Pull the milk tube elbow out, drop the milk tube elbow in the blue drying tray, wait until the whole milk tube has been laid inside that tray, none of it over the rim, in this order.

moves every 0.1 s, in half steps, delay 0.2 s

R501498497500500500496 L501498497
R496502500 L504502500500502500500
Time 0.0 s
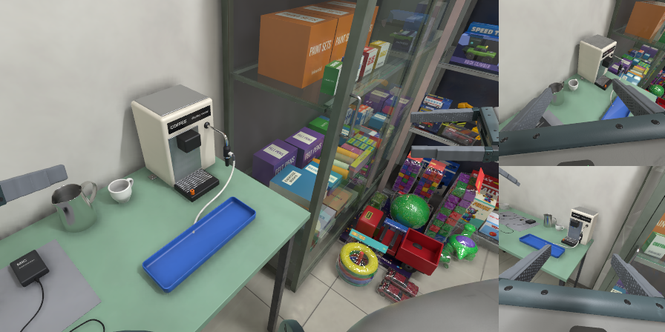C539 R592586388412528538537492592128e659630306 L411581337508545589597478503128e403616223

R484506504499500498490 L511510503499504503500
R464516514498500497500 L523526512499510503500
R440526525497500495487 L537544520499516505496
R414538535496500493500 L552562530498524508500
R394548544492500491486e434510545 L565576537497530511500
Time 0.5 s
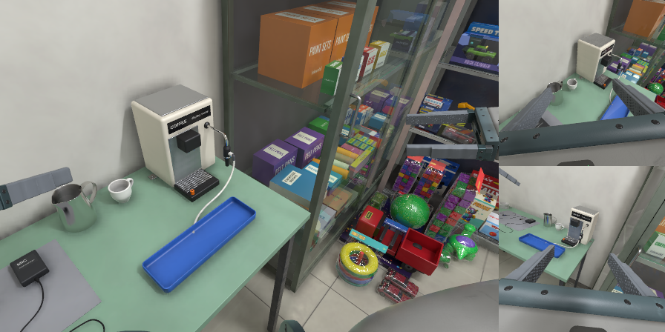C539 R589587389412529538537492593102e658631307 L413583338510545589598479500125e403617223

R380554548492500491500e422510549 L575584538495532512500
R373558552491502489487e414508551 L583588536495534512496
R371558553493502488500e414506551 L588588533495534512500
R371560553493502488487e410502552 L593586530496534514500
R371560553493502488500e409500550 L595586529496534514500
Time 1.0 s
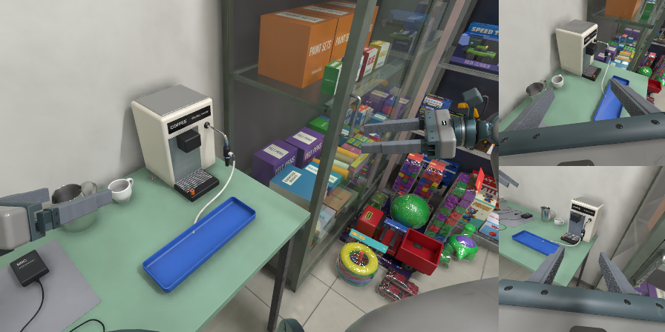C539 R568597398414536536537495593074e646632315 L426598345523549584597485482120e406620224

R371560553493502488488e405496547 L596586530495534512497
R371560553493502488500e404492546 L591588531495534512500
R371558553493502488493e402488547 L590588532495534512500
R371560553493500488500e401484545 L588590533495536512500
R371558553493500488500e399480544 L586590534495536512500
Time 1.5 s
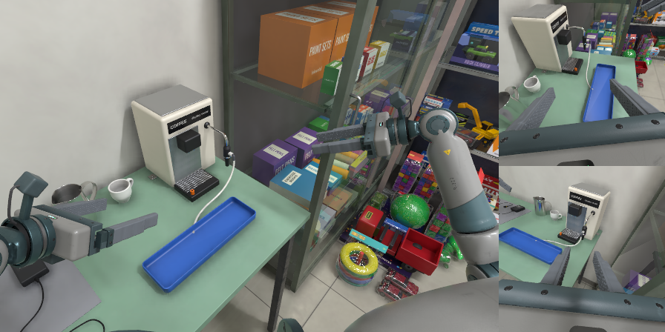C539 R543609409417544534537497593042e629632325 L443615351537554576592492461117e407623228

R371558553493502488500e398474543 L584592535495534512500
R373560552493502488500e397468541 L582590534495532512500
R375560551493502488500e397464538 L574590529497528511500
R383562549494502490497e400462534 L563590526496524509500
R396560544495502491497e409466527 L550586522499518505500
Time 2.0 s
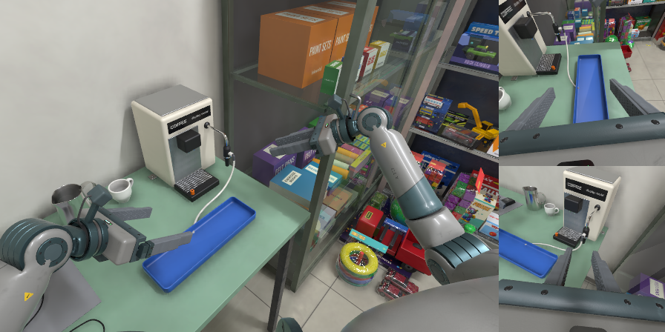C539 R518620419421552532536499593042e610628333 L459633358548559565581498442117e407626237

R414558535496502493500 L535578517
R436550525 L523564512
R459538517 L514548508
R479526507 L509530504
R490512503 L505514501499500503500
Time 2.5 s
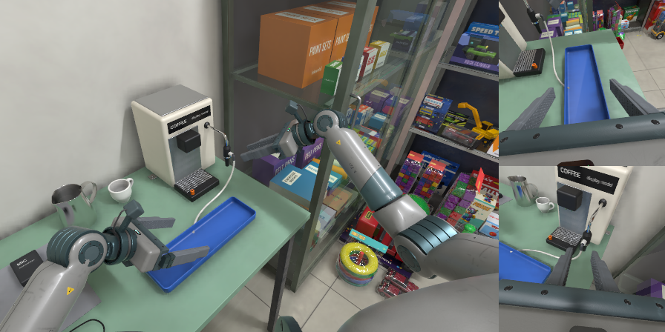C539 R499631427424557530537500593039e594622338 L467649362553561559575499434117e412631243

hold
L502500499
hold
hold
hold
hold
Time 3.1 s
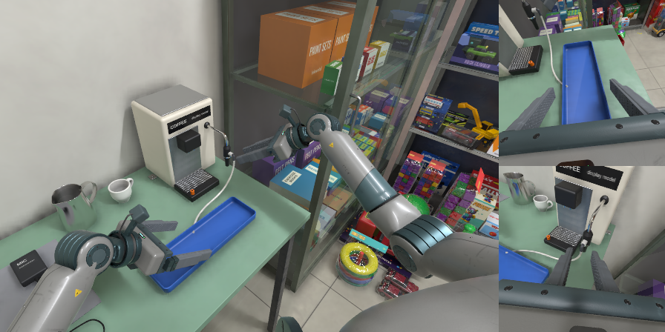C539 R497634428424557531537500593039e591622338 L468652363552562559575500434117e413632243

R505496497 L502496496
R505494497
hold
L503496498
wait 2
R499502498500500500496 L502502499
R493508500500500500486 L502508499
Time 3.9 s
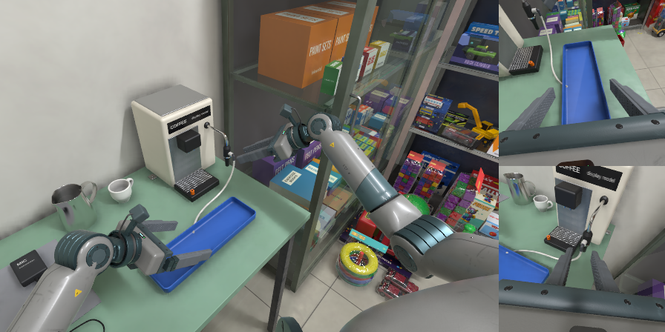C539 R498634428424557531537500593039e591622338 L468652363552562559575500434117e413632243

R483520503 L503518498
R476526507500500500497 L503528498
R474530508 L503534498
R474526508 L503538498
R480518505 L503530498
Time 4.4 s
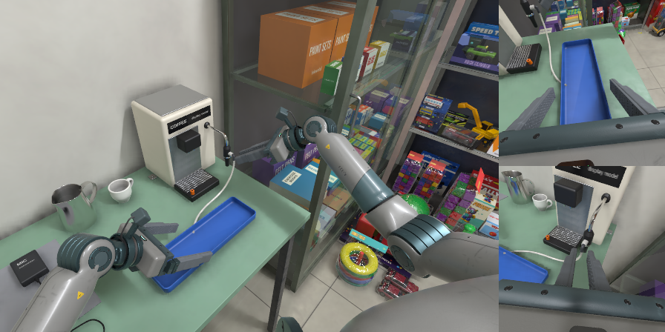C539 R495637429424558530537500593022e590621338 L468655363552562559575500434117e414633243

R486510503 L505524497
R494504501 L503514498
hold
hold
R501498497500500500478 L502498499500500500460
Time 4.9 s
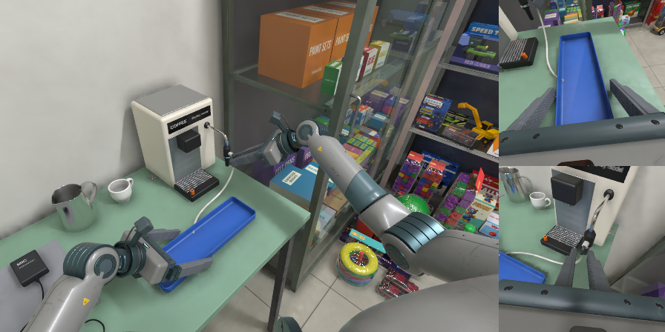C539 R491640430424558530537500593022e587620338 L468660363552562559575500434117e416634241

L502496499500500500460
L502496499500500500460
L502496499502500499490
L502496499502500499490
L502498499502500499490
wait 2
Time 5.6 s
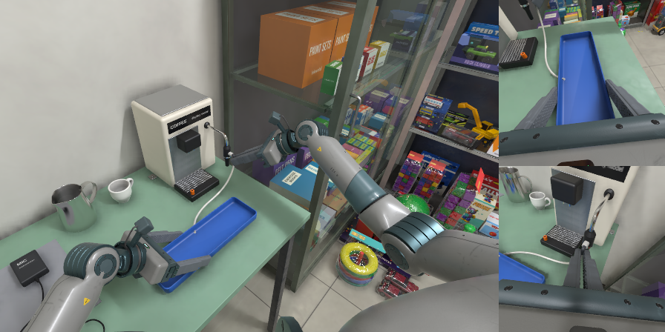C539 R491640430424558530537500593006e586620338 L468660363552562559575500434099e416634241

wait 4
R504498495
R508498491
R518498483
R526498476 L502496496
R531498470
R530498471
R521498481
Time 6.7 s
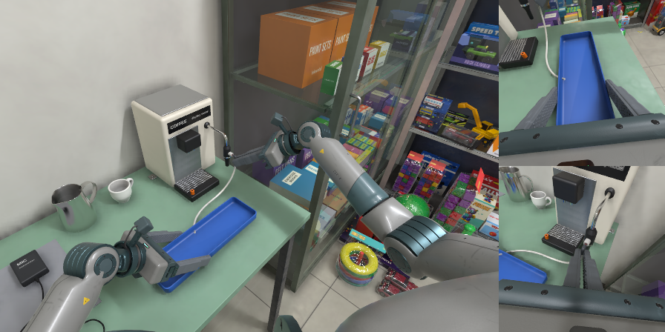C539 R493640428424558531537500593006e588622337 L468660363552562559575499434099e416634242

hold
hold
hold
hold
R496484493e489500497
R488470486500502500500
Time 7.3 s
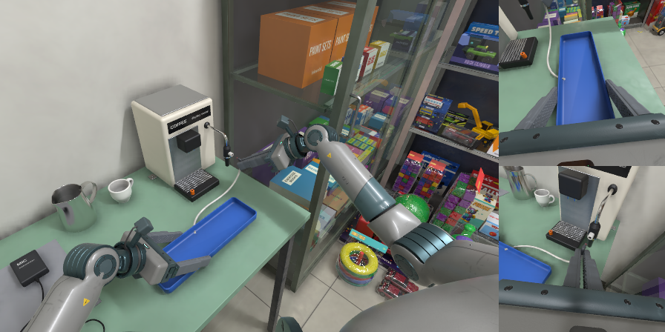C539 R496640425424558530537500593006e592625335 L468660363552562559575500434099e416634241

R473444474499506498500
R460424463499508498500
R446404450498510497500
R437392442498510497500e446480506
R426388434498512497500e446470515
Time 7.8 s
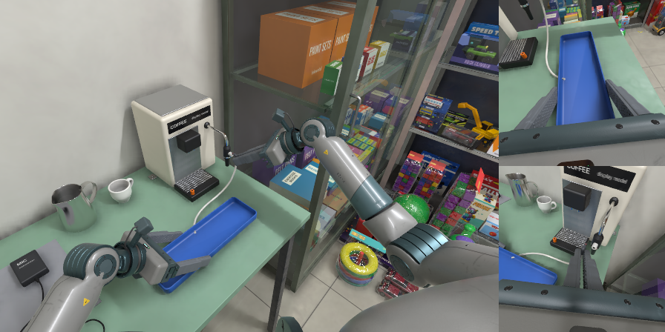C539 R492633422425558532540500592006e589625335 L468660363552562559575500434099e416634241

R421390430498512497500e453458522
R416394426498512497500e467442539
R414400422498512497500e479424551
R417406423498510497500e483412558
R423412429498508497500e480406558
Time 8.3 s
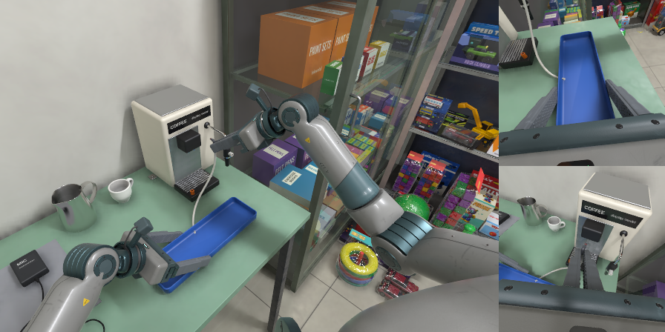C539 R477612409430561537547500588006e581619338 L468660363552562559575500434099e416634241

R435420438498506497500e476410551
R447426452499506498500e479414544
R463436468499504498500e485420538
R476444482e489434529
R487452494 L503498498500500500500
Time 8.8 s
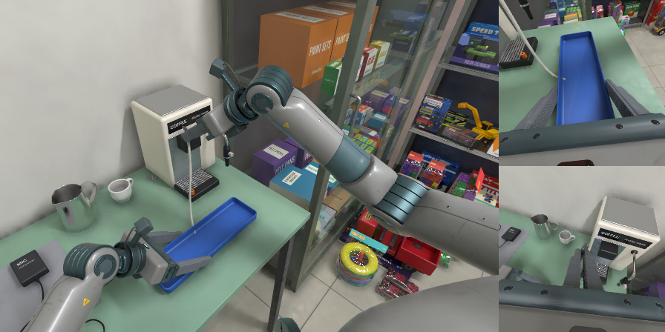C539 R463597398434563541552500585006e577603348 L468660363552562559575500434099e416635241

R493454500
R498454504
R499456505
R501462506
R500468504
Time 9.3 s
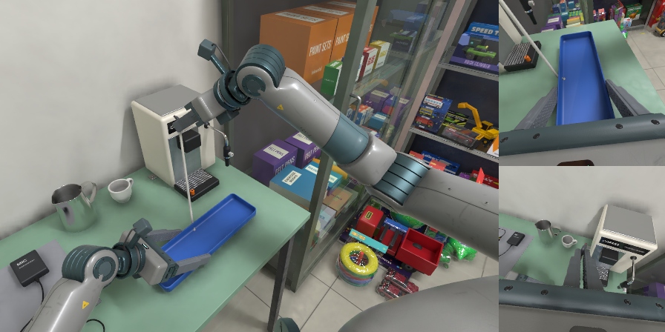C539 R461590397435564540552500585006e575593352 L468659364552559562575502434099e417635240

R502474503
hold
hold
hold
hold
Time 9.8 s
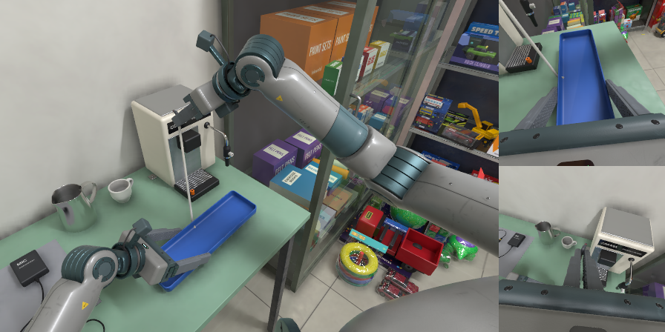C539 R460587397435565540552500585006e574590353 L468658364552559562575503434100e417635240

hold
hold
hold
hold
hold
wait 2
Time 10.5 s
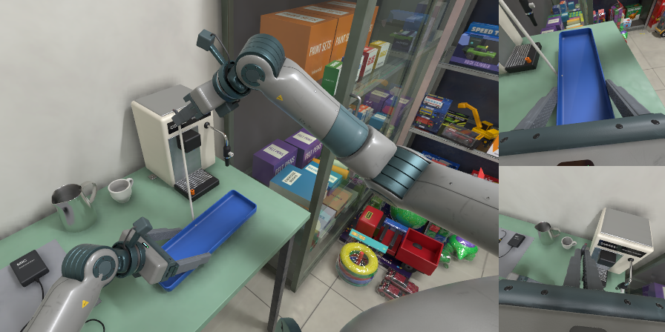C539 R460587397435564540552500585006e574590353 L468658364552559562575502434100e416635241

hold
R500482500 L505512493495502503500
R498476501 L505510493500502507500
R496468500501500502500e495476507 L503504494502502512500
R494464501e495464512 L503500494504502516500
R492460502e497454515 L504496495509502520500
R489454501501500502500e495448515 L504492495510500522500
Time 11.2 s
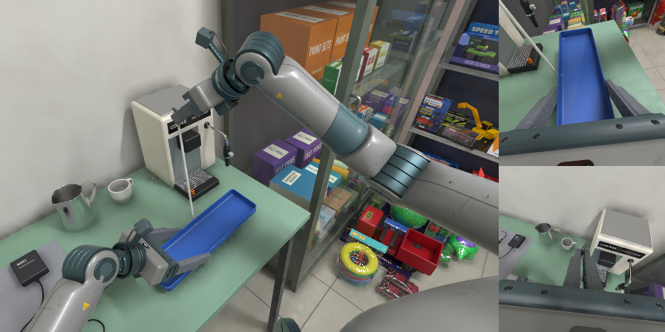C539 R460585398435564540552500585006e573588354 L468657364550559563575506435100e417635240

R490450503500500500500 L504488495514500524500
R489448504 L504486495516502528500
R488448502502500499500 L502484496517502530500
R485448502502500499500 L502484496518502531500
R485450502501500497500 L501484497518502531500
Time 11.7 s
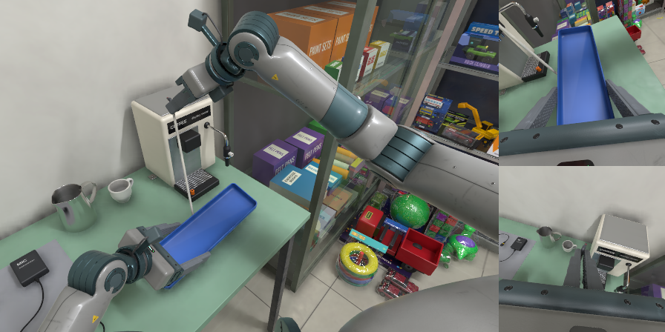C539 R458579398436566539552500585006e572579356 L468654364541557571574525437100e419636236

R486454503e482444505 L502488496518502531500
R486458503499500498500e487444505 L501490497518502531500
R487462501e492444507 L501494497517502530500
R488464502500500500500e485454502 L501494497516502528500
R488466502500500500500e483462498 L499496498515502526500
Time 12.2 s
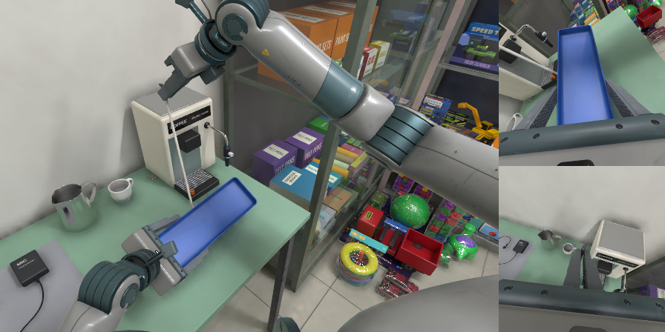C539 R454571399437568538552500585006e568569357 L467649364529551581566550445100e424639232

R489470501500502500500 L501498497512502525500e526514490
R491472501500502500500 L501498497511502524500
R494476501 L502502496506502519500e533520493
R496480500 L502504496504502516500
R498484501501500502500
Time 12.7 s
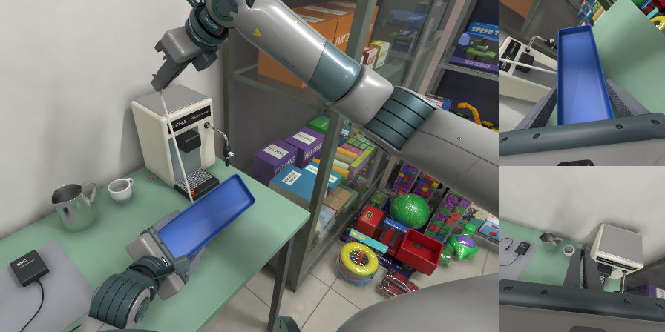C539 R451567400439570538552500585006e565562357 L466647365521542588557568454100e431642227

L504510495497502506500
hold
R502492499
hold
hold
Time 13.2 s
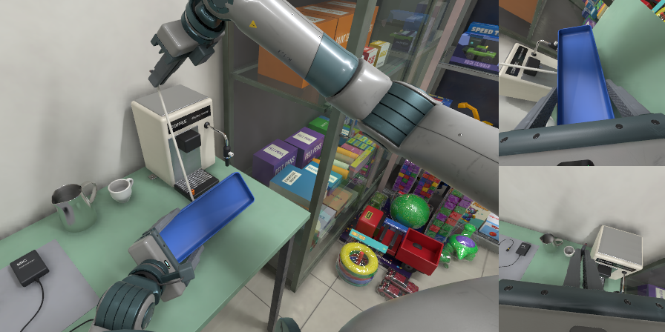C539 R450565400439570537553500585006e563560356 L466646365518538591552574459100e436644225

hold
hold
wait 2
R502488499
R501482502 L506512494
R499474503
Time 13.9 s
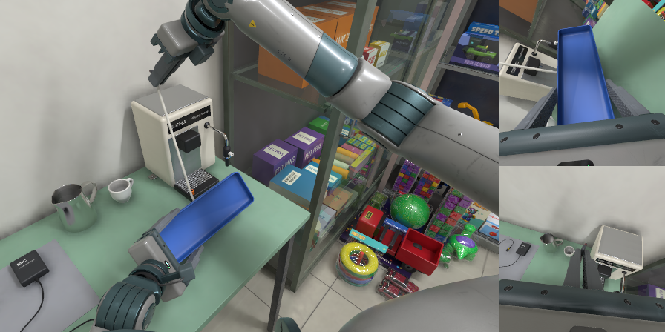C539 R450565400439570537553500585006e563560356 L466646365517538591552575459100e436645225

R498470504
R498468504
R498468504e498472501
Re504478502
hold
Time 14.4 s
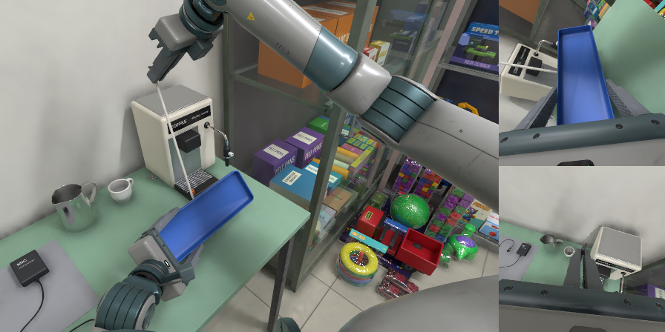C539 R450563401440571537552500585006e562557356 L465645366517537591553575460100e436645225

hold
R501484502
hold
hold
hold
hold
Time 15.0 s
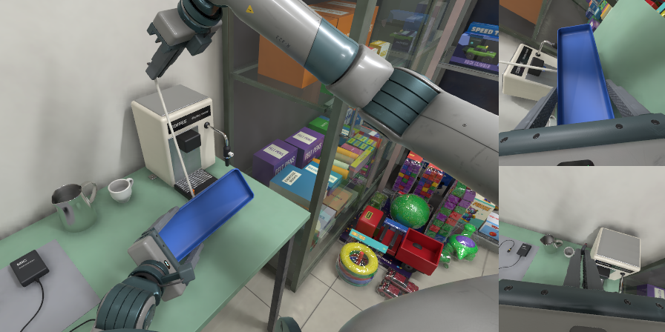C539 R450561401440571537552500585006e562554356 L465644366517535592553575461100e437645224

hold
hold
hold
hold
R502484499
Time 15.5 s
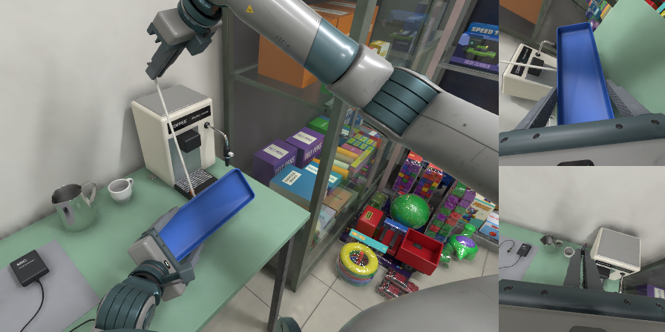C539 R450561401440571537552500585006e562554356 L465644366517536592553575461100e437645224

hold
hold
hold
hold
hold
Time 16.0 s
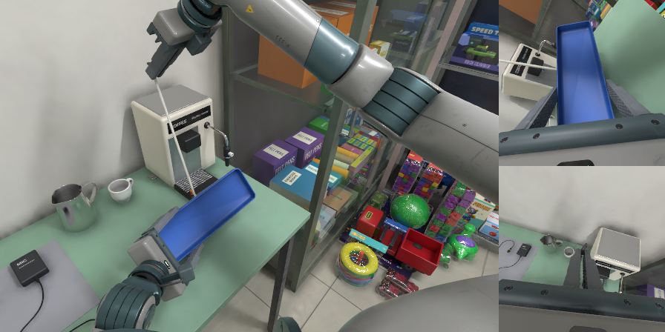C539 R450561401440571537552500585006e562554356 L465644366517536592553575461100e437645224

hold
R507482492 L507524492e489500518
R515480482506500506500 L507526492e497504518
R524480473507502508500 Le504508516
R534494462504502507500 Le518512508
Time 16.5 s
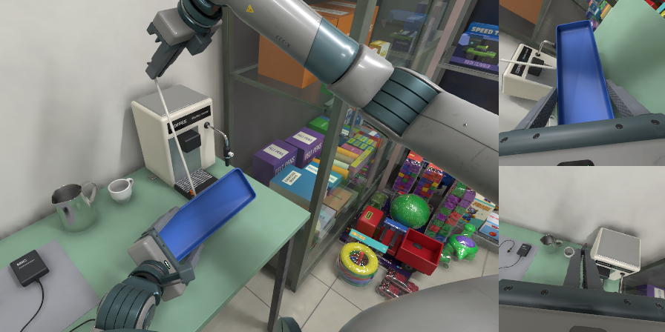C539 R450561401440571537552500585006e562554356 L466645366517536592553575461100e437645224

R540494454504502507500 L502498499
R544490445505502509500 L502500499
R548492438505502509500 L501502497
R551492432506502510500
R554494430506502510500
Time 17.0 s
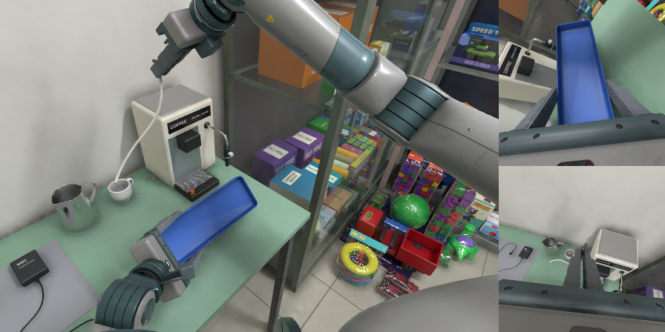C539 R455558395436566541554500584006e569559359 L466648365518542589551573455100e439646226

R559496427506502510500 L502500499
R560498424506502510500
R562502423506502510500
R560506424508502509500
R558510428508502509500
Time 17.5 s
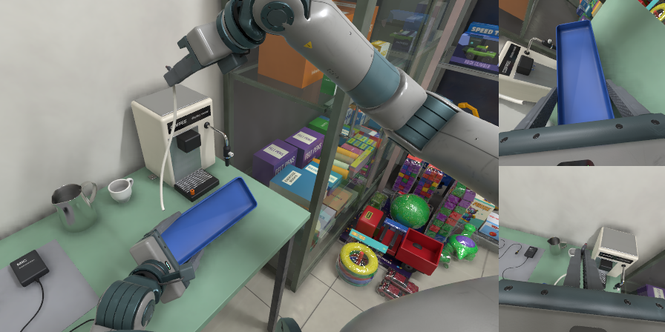C539 R465557382433559545555500584006e579566361 L466649365518542589551573455100e439646226

R555512431506502510500
R551514436506502510500
R546514444505502509500
R543514450504502507500
R535512457503500505500
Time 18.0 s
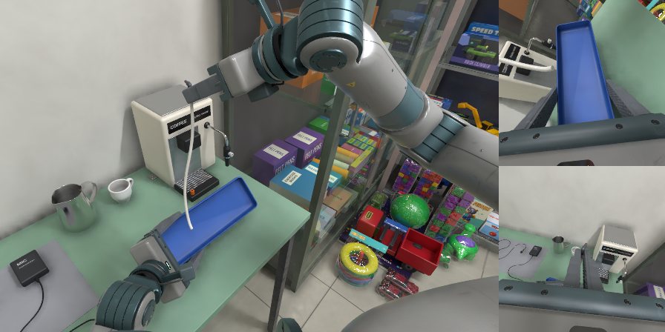C539 R475558368429551548556500583006e587573361 L466649365518542589551573455100e439646226

R528510465503500505500
R519508477
R513504486
hold
hold
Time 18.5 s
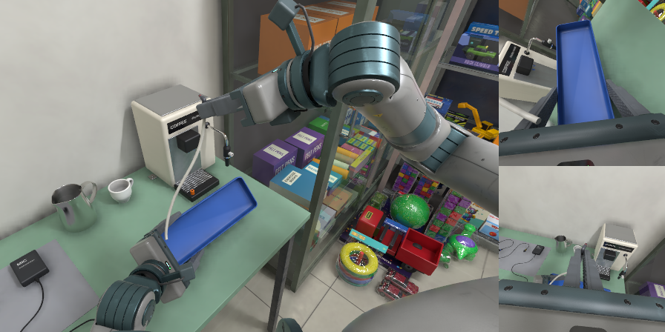C539 R481561361427547550557500582006e590578360 L466649365518542589551573455100e439646226

hold
hold
hold
hold
hold
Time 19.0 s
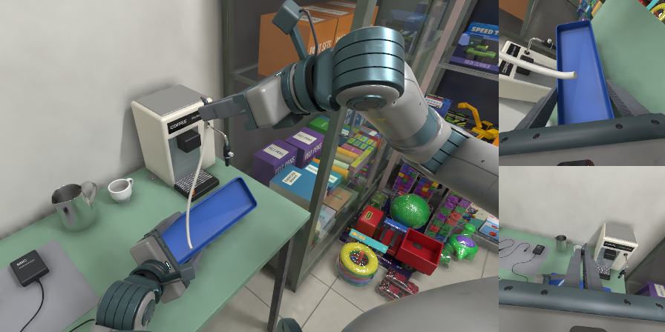C539 R482561360427547550557500582006e591579360 L466649365518542589551573455100e439646226

hold
hold
hold
hold
hold
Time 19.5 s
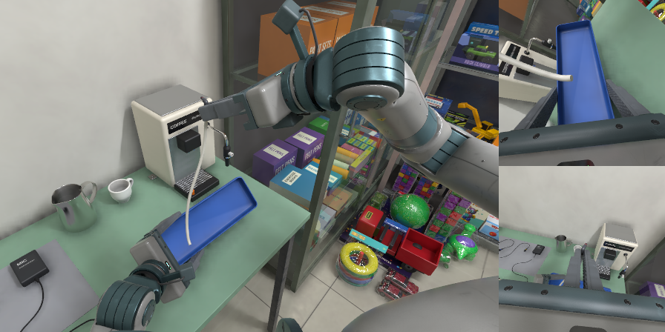C539 R482561360427547550557500582006e591579360 L466649365518542589551573455100e439646226

hold
hold
hold
hold
hold
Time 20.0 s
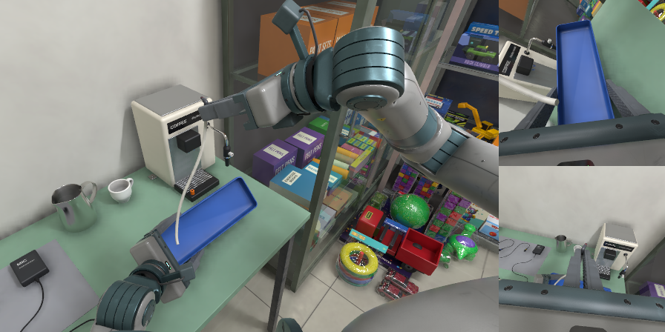C539 R482561360427547550557500582006e591579360 L466649365518542589551573455100e439646226

hold
hold
hold
hold
hold
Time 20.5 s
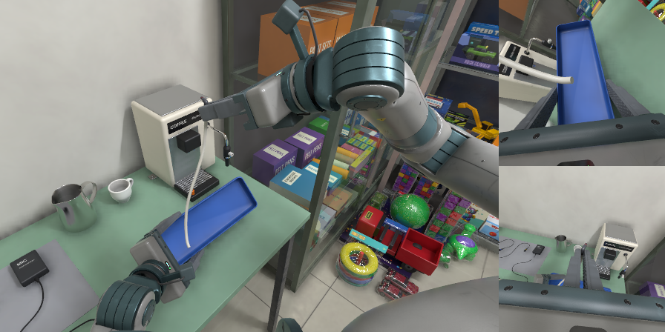C539 R482561360427547550557500582006e591579360 L466649365518542589551573455100e439646226

hold
hold
hold
hold
hold
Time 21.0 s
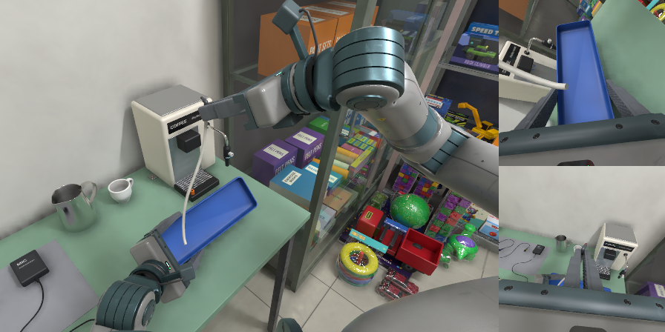C539 R482561360427547550557500582006e591579360 L466649365518542589551573455100e439646226

hold
hold
hold
hold
hold
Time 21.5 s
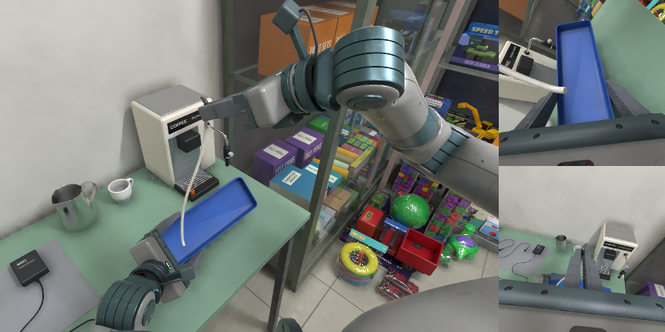C539 R482561360427547550557500582006e591579360 L466649365518542589551573455100e439646226

hold
R504500502500502500500 L503492498498500497500
R505502509 L502486496493500492500
R507508517499504498500 L502484496487500489500
R509512525498506497500 L502488496482500485500
R511516531498508497500 L504492495477498481500
R511518535497510495500 L504496495475498477500
R512520537495510496500 L503500494472498475500
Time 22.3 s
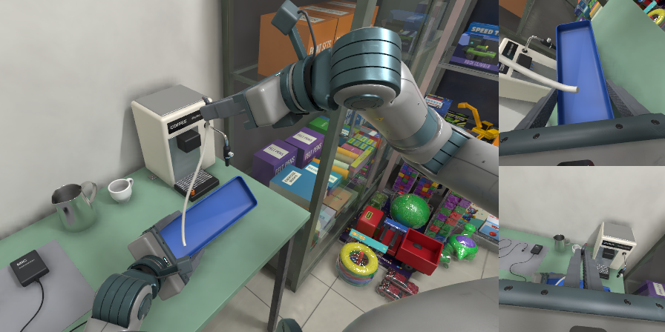C539 R483562362428548551558500581006e591579360 L466647365520547586555568451100e436646229

R513520539495510496500 L503506494468498472500
R513520539495510496500 L503510494465498472500
R513520539498510497500 L506514494465498472500
R512518537498508497500 L506518494465498472500
R513516534498508497500 L506520494467498471500
